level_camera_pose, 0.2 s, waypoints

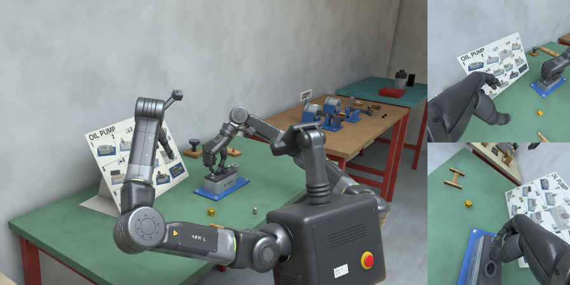R 35 623 1466, -1 100 0, -81 -1 -59, 4, tips 15 29 124, 17 53 121, 6 44 74, -10 40 66, -22 39 60. L -133 454 1201, 38 87 33, 66 -1 -75, 70, tips 15 -4 125, 24 -89 126, 6 -89 126, -10 -40 66, -22 -39 60. Base. Camera 714, 2 33 94, 100 -5 0
R509656616499600500419499441004t500500500i500500500m500500500r500500500l500500500 L467613550538587533566499425070t500500500i500500500m500500500r500500500l500500500 B500500500

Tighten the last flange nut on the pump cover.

R507658616499600500419499441029t499497500i493546503m500500499r500500499 L466613550538587532565500424071t500501500l501499500
